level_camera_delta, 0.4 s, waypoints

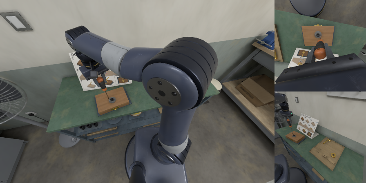R -194 380 323, -1 100 0, -76 -1 -65, 31. Camera 1442, 0 82 57, 100 0 0

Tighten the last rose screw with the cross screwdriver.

R517492508501421500491
